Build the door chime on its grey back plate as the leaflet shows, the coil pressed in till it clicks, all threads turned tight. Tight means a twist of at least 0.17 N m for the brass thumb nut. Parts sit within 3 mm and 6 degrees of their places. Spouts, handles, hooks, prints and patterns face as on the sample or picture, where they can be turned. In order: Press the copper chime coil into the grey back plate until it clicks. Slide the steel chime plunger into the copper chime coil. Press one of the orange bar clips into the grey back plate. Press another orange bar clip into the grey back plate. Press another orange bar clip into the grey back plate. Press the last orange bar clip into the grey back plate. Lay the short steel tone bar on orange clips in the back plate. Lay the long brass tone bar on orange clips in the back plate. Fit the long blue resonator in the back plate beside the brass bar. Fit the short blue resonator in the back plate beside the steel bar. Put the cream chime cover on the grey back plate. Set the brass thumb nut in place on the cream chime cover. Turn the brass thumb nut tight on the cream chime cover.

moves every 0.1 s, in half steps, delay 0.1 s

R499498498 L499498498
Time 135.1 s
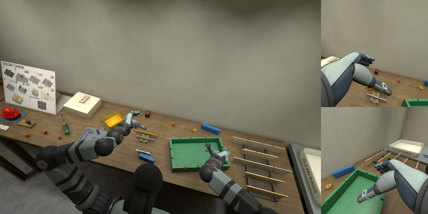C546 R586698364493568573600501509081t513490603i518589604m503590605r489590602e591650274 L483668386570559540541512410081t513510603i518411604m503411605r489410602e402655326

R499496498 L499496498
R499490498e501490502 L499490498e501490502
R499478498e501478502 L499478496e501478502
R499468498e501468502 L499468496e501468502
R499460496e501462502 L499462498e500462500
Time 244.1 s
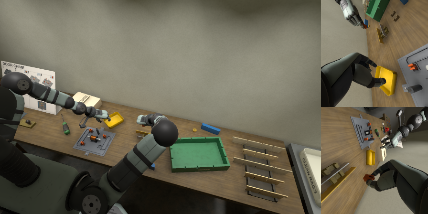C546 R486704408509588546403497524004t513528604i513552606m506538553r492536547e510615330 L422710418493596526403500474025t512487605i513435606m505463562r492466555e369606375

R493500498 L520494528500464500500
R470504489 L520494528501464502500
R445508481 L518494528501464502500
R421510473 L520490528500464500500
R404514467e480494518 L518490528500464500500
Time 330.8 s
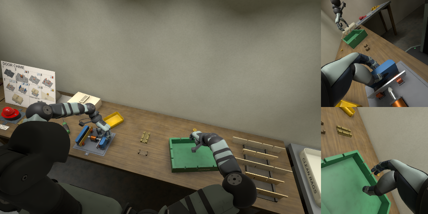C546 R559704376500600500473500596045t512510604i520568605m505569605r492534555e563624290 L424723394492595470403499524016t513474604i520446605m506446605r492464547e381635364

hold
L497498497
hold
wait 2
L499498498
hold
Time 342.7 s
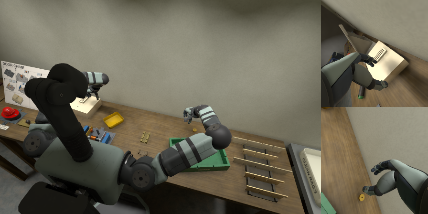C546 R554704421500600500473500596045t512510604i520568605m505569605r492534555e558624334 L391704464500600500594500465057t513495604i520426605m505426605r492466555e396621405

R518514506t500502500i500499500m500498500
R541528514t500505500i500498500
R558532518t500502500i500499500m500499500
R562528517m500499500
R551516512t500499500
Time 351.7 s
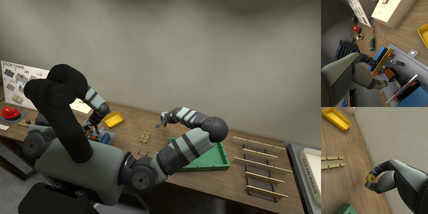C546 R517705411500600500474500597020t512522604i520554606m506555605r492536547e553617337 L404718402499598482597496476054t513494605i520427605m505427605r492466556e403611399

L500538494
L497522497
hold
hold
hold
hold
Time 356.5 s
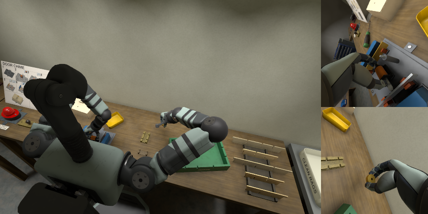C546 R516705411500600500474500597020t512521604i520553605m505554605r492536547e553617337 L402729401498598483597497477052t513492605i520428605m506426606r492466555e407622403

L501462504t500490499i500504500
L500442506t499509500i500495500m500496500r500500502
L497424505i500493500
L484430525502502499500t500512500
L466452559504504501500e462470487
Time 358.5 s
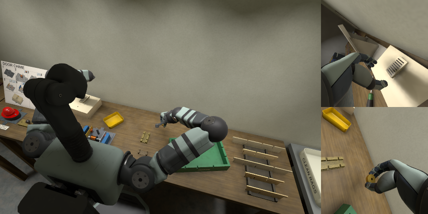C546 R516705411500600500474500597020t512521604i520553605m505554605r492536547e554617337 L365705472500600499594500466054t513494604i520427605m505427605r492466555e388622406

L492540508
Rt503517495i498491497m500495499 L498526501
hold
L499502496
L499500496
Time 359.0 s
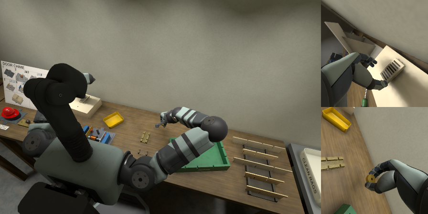C546 R516704411500600500474500597020t513522604i520553605m505554605r492536547e554617337 L364711474500600500594500466054t513494604i520427605m505427605r492466555e388627408

hold
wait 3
L501498496
hold
Rt502516495m500494497 L501498496
hold
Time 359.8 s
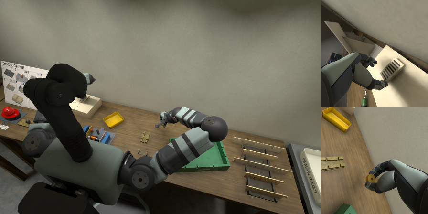C546 R516705411500600500474500597020t513522604i520553605m505555605r492536547e554617337 L365712474500600500594500466054t513494604i520427605m505427605r492466555e388627407

hold
hold
hold
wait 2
L511496472499500502500
L526492448497498503500
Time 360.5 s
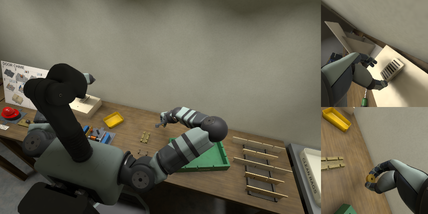C546 R516705411500600500474500597020t513522604i520553605m505554605r492536547e554617337 L365712473500600500594500466054t513494604i520427605m505427605r492466555e388626407

L540492425497498503500
L547496409495496503500
L551498402495496503500
L551498402494496502500
L549500402492496502500
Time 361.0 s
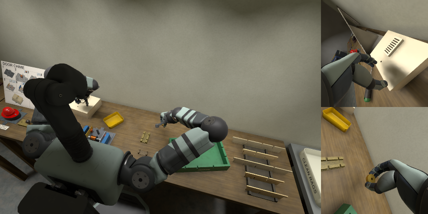C546 R516704411500600500474500597020t513522604i520553605m505554605r492536547e554617337 L376711451497600496595502469054t513494604i520427605m505427605r492466555e390616403

L549500402493496504500
L551500402493496504500
Rt501516495m500494498 L551500402492496502500
L549500402492494502500
L551500402492494502500e531496494
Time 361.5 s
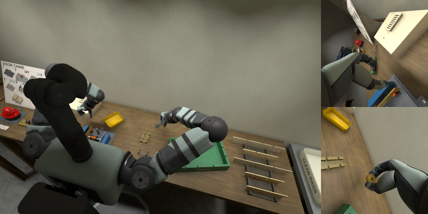C546 R516705411500600500474500597020t512522604i520553605m505554605r492536547e553617337 L391711423494599490596503472054t513494604i520427605m505427605r492466555e397609398

L549502402493496504500e534502495
L546508407493496504500
L537520426
L527532443496498499500
L517544462496498499500
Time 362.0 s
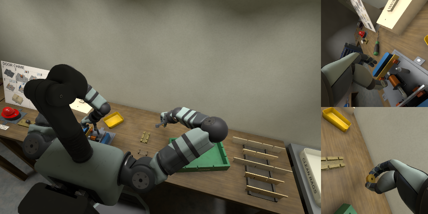C546 R517704411500600500474500597020t512522604i520553605m505554605r492536547e553617337 L402715402491599485597505475054t513494604i520427605m505427605r492466555e406612398

L509548479
L504544491
L498536494
L497522497
hold
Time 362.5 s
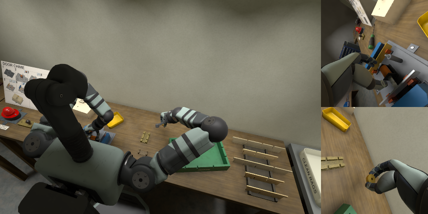C546 R517705411500600500474500597020t512522604i520553605m505554605r492536547e553617337 L403724400491598484597505475054t513494604i520427605m505427605r492466555e411620401

hold
hold
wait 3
L496500501
hold
hold
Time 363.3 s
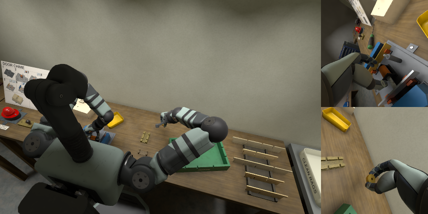C546 R517705411500600500474500597020t512522604i520553605m505554605r492536547e553617337 L403725400491598484597505475054t513494604i520427605m505427605r492466555e411621402

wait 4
L498510499
L497520497501500502500
L498520499
L498512499
L496504499
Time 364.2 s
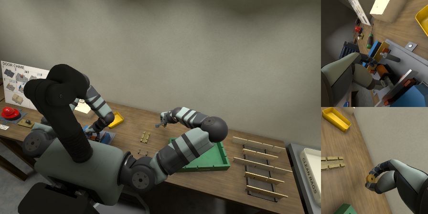C546 R517705411500600500474500597020t512522604i520553605m505554605r492536547e553617337 L403728400490598484597506475054t513494604i520427605m505427605r492466555e413624403

L493504498
L492504500
Lt500498501
L494502500
L493502498t501496501
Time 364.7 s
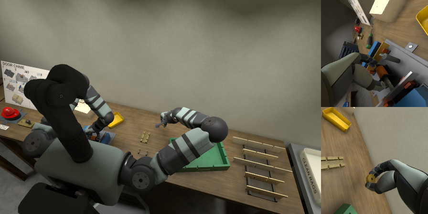C546 R517705411500600500474500597020t512522604i520553605m505554605r492536547e553617337 L402728400491598484597505475057t512497604i520427605m505427605r492466555e412624403

Lt501495501
hold
L496502499t501493500
L496500499t502493500
L496496499t502493500
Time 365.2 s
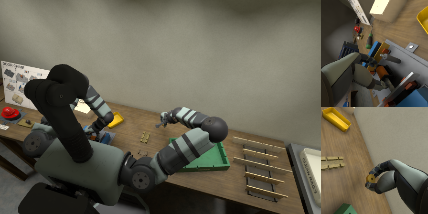C546 R517705411500600500474500597020t512522604i520553605m505554605r492536547e553617337 L402728400491598484597505475057t512497605i520427605m505427605r492466555e411623403

L497490497
R498498499 L499486498
L499484498
Lt500502500
Lt499503500
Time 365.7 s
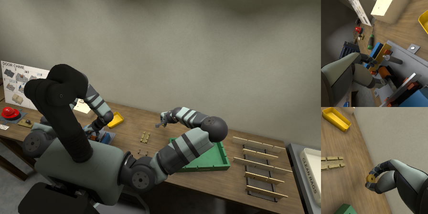C546 R516705411500600500474500597020t512522604i520553605m505554605r492536547e553617337 L402726400490598484597506475050t514490605i520427605m505427605r492466555e411621402

Lt499504500
hold
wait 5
L499478498
L499460498
L498456499
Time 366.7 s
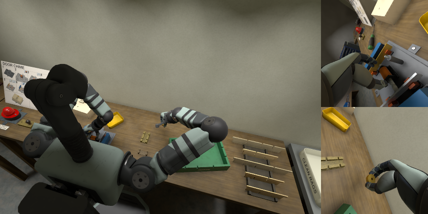C546 R517705411500600500474500597020t512522604i520553605m505554605r492536547e553617337 L402724400490598484597506475054t513494605i520427605m505427605r492466555e411620401

L498462499
L498478499
hold
hold
hold
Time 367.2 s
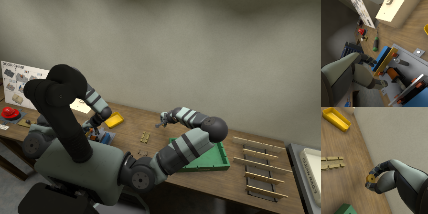C546 R516705411500600500474500597020t512522604i520553605m505554605r492536547e553617337 L402716400490598484597506475054t513494605i520427605m505427605r492466555e408613398

Lt500502500i500497501m500505499
Lt500507500i498492501m499520491
Lt500512500i495488500m499531476
Lt500513499i494490499m500530464
Lt500511498i495492497m501516469
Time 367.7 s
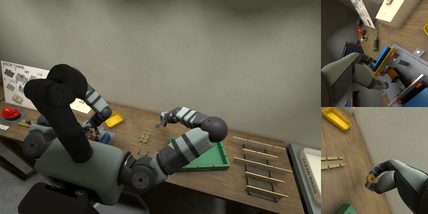C546 R516705411500600500474500597020t512522604i520553605m505554605r492536547e553617337 L402716400490598484597506475055t513500605i518419606m504446596r492466555e408613398

Lm501506481
Lt500503499
Lm500501496
L498498499500498500500t500499500i500502500
L499498498502486499500t500495501i500505500
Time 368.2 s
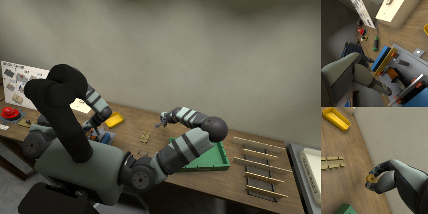C546 R517705411500600500474500597020t512522604i520553605m505554605r492536547e553617337 L402716400490598484597506475059t513510603i513415605m505463564r492466555e408613398

L503498497502472499500t500492501i500508500
L505500497500464500500t500490501i500507499
L505500497501462502500t500489500
L503500497502462501500t500489500i500505499
L505500497502462501500t500488500i500507500e481518515
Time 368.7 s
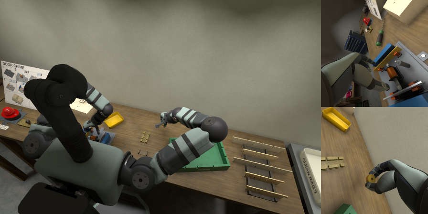C546 R516705411500600500474500597020t512522604i520553605m505554605r492536547e553617337 L404716400494598484600506499043t513500605i513426606m505463562r492466555e407614400

L505500497502460499500t500488500i500510500
L505500497500460500500t500489500i500511500
L505498497500462500500t500491500i500512500
L505498495502462501500t500492500i500505500
Rt503516496i498489496 L505500495502460501500t500496500i500505500
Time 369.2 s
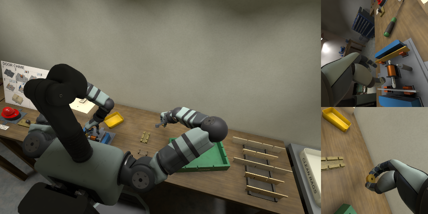C546 R516705411500600500474500597020t512522604i520553605m505555605r492536547e553617337 L406716399499599484592507538018t513483604i513440606m505463562r492466555e400618403

L505500497501460502500t500497500
L505498497500462500500t500501500i500501500
L505498497502462499500t500495499i500506499m500500499r500500499
L505500497502462499500t500499500i500501500m500501500r500501500
L505500495502462501500t500498500i500503500m500500501
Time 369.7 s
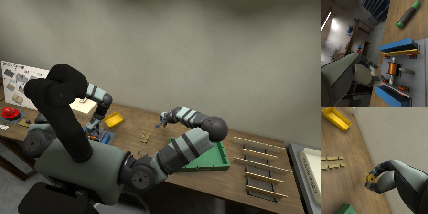C546 R516705411500600500474500597020t513521604i519553605m505554605r492536547e553617337 L408716399504599486575507565013t513479604i513444605m505463562r492466555e393621405

L505498495502460501500t500492498i500507498m500500499r500500499
L505498497502460499500t500499500i500499500m500499500r500499500
L505500497500460500500
L505500497501462502500m500500501r500500501
L505500495502464501500
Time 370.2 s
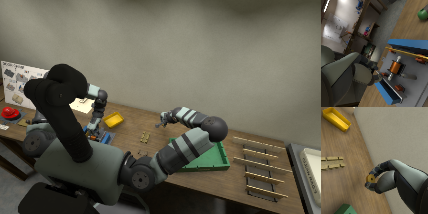C546 R516705411500600500474500597020t513521604i519553605m505554605r492536547e554617337 L410716398507599489547506588008t513475604i513446605m505463562r492466555e382625406

L505504495502468499500i499499500
Rt501517496i499490497 L503514495500478500500
L501526498500488500500
L501532498
L499532498
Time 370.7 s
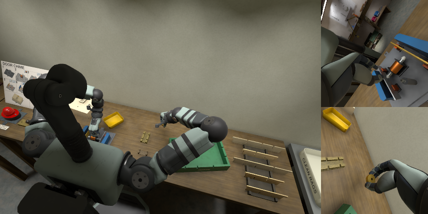C546 R516704411500600500474500597020t512521605i520553605m505554605r492536547e554617337 L412719398509599492525505597010t513477604i513444605m505463563r492466556e375630407

L499530498
L499526498
L497516497
hold
hold
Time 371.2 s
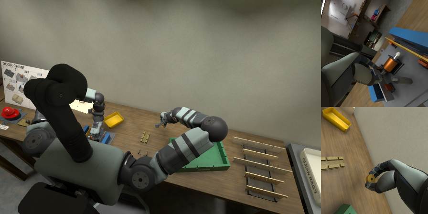C546 R516705411500600500474500597020t512521605i520553605m505554605r492536547e553617337 L412727398509599492524505597010t513477604i513444605m505463563r492466556e376634408

hold
hold
L501508496500502500500
L505518495498502499500t500499500i500502500
L503524495t500495500i501505500
L499522498
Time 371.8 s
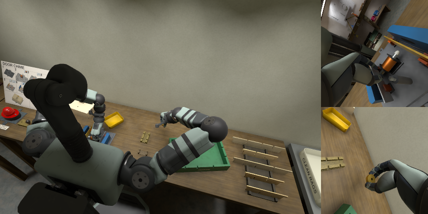C546 R516705411500600500474500597020t512521605i520553605m505554605r492536547e553617337 L413729397509599491525506597010t513476604i513445605m505463563r492466556e377636409

L499514498i501505500
L499504498t500496500i500505500
Lt500501500i500505500
Lt499500500i500502500
Lt500495498i501505498m500500499r500500499
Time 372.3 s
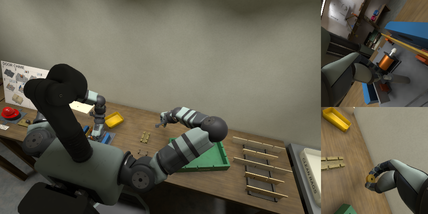C546 R516705411500600500474500597020t512521605i520553605m505554605r492536547e553617337 L413732397509599491525506597003t513473605i513451606m505463563r492466556e378638409

Lt501489497i501508497m500500497r500500497
Lt502487496i502510496
L498500499t501488496m500500497
L496500499t501488496i502511496m500500497r500500498
L494500500r500500498
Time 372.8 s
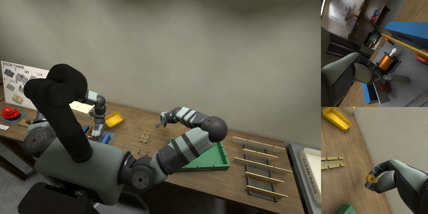C546 R516705411500600500474500597020t512521605i520553605m505554605r492536547e553617337 L413732397509599491525506597001t513471604i514452605m505463559r492466553e378638409

L494498500m500500497r500500498
L494498500r500500498
hold
Lm500500498r500500498
L498500499
hold
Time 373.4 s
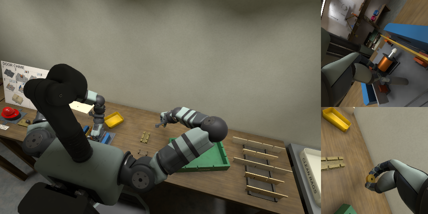C546 R516705411500600500474500597020t512521605i520553605m505554605r492536547e553617337 L411732398509599491525506597001t513471604i514452605m505463555r492466549e377638409

Lm500500498r500499498
Rt503517495
hold
hold
Lm500499499r500499500
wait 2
Lt501494498i501506498
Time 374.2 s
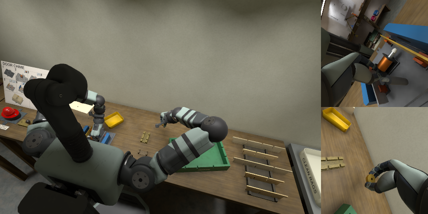C546 R516705411500600500474500597020t513522605i520553605m505554605r492536547e553617337 L411732398509599491525506597002t513471604i514451605m505462552r492464547e377638409

L499498498t499500500i500501500m500501501r500501500
Lt500501500i500499500
hold
Lt500501500i500499500
Lt500501500i500499500
Lt500505500i499495500
Lt500505500i499495500m500499503r500501504
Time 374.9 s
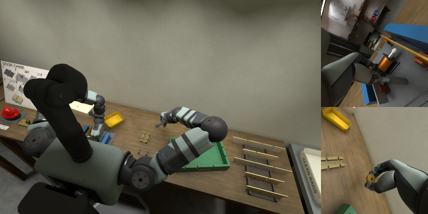C546 R516705411500600500474500597020t513522605i520553605m505554605r492536547e553617337 L411732398509599491525506597004t513473604i514449606m505463553r492465547e377638409

Lm500500504
Lt500501500m500502505r500501505
Lm500501505r500500505
Lm500500504
Lm500499503
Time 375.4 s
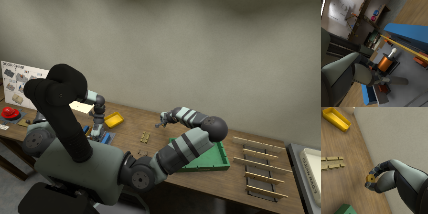C546 R516705411500600500474500597020t513522605i520553605m505554605r492536547e553617337 L412732398509599491525506597010t512477604i513444606m506464559r492466553e377638409

Lm500500502
Lm500500502r500500501
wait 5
L499496498
Rt501517495 L499488498
L498478499
L498468499
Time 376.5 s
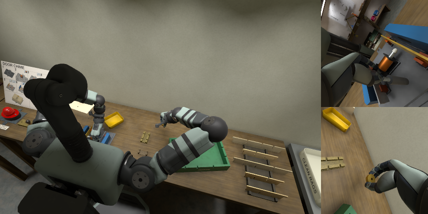C546 R516705411500600500474500597020t513522605i520553605m505554605r492536547e553617337 L412731398509599491525506597010t512477604i513444606m506464562r492466556e377637409

L499460498
L499452498
L499454498
L499462498
L497474497
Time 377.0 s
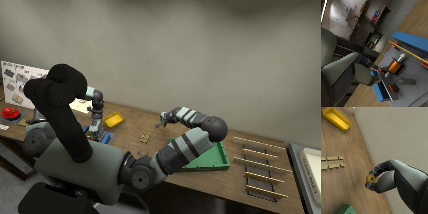C546 R516705411500600500474500597020t512522605i520553605m505554605r492536547e553617337 L412720398509599491525506597010t512477604i513444606m506464562r492466556e375630407

hold
L499498498
hold
hold
hold
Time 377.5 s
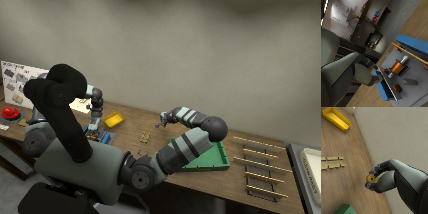C546 R516705411500600500474500597020t512522605i520553605m505554605r492536547e553617337 L411717398509599491525506597010t512477604i513444606m506464562r492466556e374628406

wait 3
Lt500501501i500498500
Lt500508502i500490502m499499510
Lt500520502i502479501m498491527
Lt500528499i505472499m497464540
Lt500526497i505477497m498451533
Li506485497m501456517
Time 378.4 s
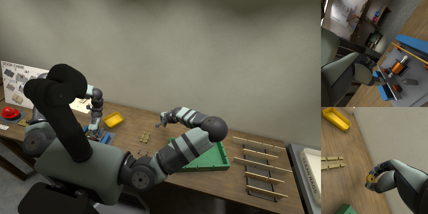C546 R516705411500600500474500597020t512522605i520553605m505554605r492536547e553617337 L412717398509599491525506597040t512493606i514425607m504456589r492466556e374628406

Lm503475502
Li502497499m502490499
hold
hold
Rt503517495
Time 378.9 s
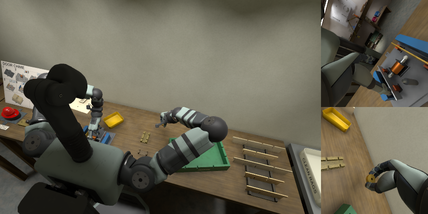C546 R516705411500600500474500597020t512522605i520553605m505554605r492536547e553617337 L412717398509599491525506597081t512510603i520411604m505411605r492466556e374628406

L498496499502502499500t500494501i500501500m500502500
L496478507503506497500t500491501i500505501m500505500
L492460519505510495500t500488501i500508501m500509500
L488464534508516492500i500510500m500510500
L482482548511524487500t500495500i500510500m500511500
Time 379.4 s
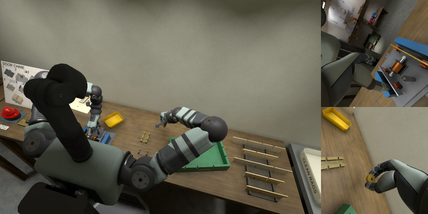C546 R516705411500600500474500597020t512522605i520553605m505554605r492536547e553617337 L411712401512599493531503595070t512500604i520417605m505417605r492466556e374625405

L478494557514530484500t500495500i500505500m500505500
L476498560515532486500i500505500m500505500
L474500560515532488500t500494500i500502500m500501500
L472500559515532488500t500499500
L470498558514534490500i500501500m500502500
